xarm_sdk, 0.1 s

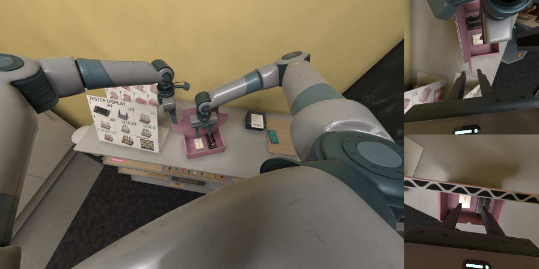R 493 -221 989, 0 0 -100, -24 -97 0, 60. L 588 -96 1104, 0 0 -100, -97 23 0, 34. Base. Head -26 57. Camera 120 -30 1654, 48 -24 -84, -44 -90 0
right.set_servo_cartesian([493.1, -221.2, 989.4, 179.9, -0.3, -13.8])
right.set_gripper_position(396)
left.set_servo_cartesian([587.9, -96.0, 1103.8, 179.9, -0.1, -103.1])
left.set_gripper_position(228)
base.move(0.0, 0.0, 0.0)
head.move(-25.8, 57.3)

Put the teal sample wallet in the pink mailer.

right.set_servo_cartesian([469.2, -286.3, 993.0, 180.0, -0.2, -15.8])
right.set_gripper_position(416)
left.set_servo_cartesian([587.6, -97.1, 1104.0, 179.9, 0.0, -103.1])
